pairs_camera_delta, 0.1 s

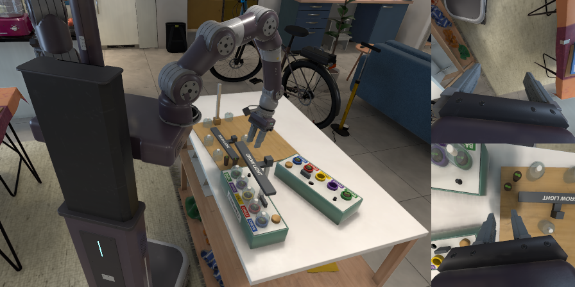R 155 -6 1188, -26 86 44, -58 -50 64, 34. L -686 -322 1244, -6 81 58, -97 -18 14, 94. Base. Camera 803, 6 -81 -58

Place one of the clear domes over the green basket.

R: position x=-63 y=-10 z=+10 rotation rx=-3.3 ry=-3.0 rz=+3.8 | L: position x=+0 y=+0 z=+0 rotation rx=+0.0 ry=+0.1 rz=-0.1
